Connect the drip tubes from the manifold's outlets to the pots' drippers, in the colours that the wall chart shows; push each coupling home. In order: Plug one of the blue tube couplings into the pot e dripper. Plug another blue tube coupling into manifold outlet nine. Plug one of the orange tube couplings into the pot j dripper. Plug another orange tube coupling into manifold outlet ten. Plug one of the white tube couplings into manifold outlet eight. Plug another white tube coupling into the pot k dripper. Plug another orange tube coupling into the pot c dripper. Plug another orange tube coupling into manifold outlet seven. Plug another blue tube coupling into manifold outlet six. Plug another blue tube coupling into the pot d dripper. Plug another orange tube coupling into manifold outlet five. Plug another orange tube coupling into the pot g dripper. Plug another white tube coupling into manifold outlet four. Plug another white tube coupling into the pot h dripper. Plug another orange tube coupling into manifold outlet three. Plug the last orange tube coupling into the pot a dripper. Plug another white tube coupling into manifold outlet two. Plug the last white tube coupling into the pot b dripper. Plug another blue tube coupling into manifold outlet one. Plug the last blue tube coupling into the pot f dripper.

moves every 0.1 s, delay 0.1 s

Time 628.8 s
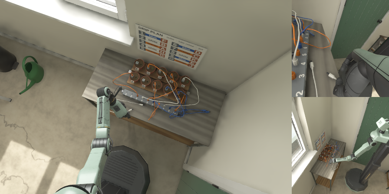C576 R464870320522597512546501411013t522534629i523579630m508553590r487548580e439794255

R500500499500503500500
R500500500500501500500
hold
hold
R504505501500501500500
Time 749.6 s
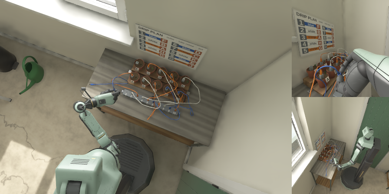C576 R448839349539566564592467478001t523542630i525568631m508555575r487552567e443844250

R509515503512512505500t502510495i499490494
R510517502512512506500t502507496i497491494
R512519502511513506500t503509495
R514519502509514506500t502512494i501489494
R514519503507514507500t502514493i502489494
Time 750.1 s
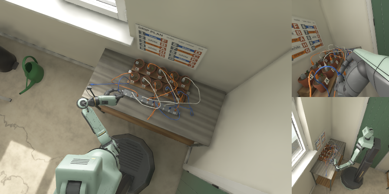C576 R455848351550554568585486449001t523541630i524568630m508555575r487552567e442844254

R514519503506514506500t502516492i503487493
R513518504504512505500t502517491i503486492
R511516505502508504500t503518490i503485491
R509514506501505503500
R507511506t503517491i502484490
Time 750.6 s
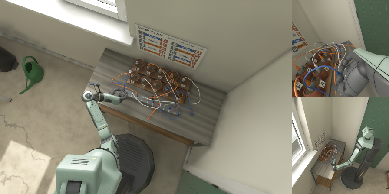C576 R462858353559553561572499431001t523542630i524569631m508555575r487552567e441842261

R505508505t502516492i503486492
R504506504t501514492i502488493
R502504502t501509495i502492496r500500499
Ri501493496
R500500500t500508495
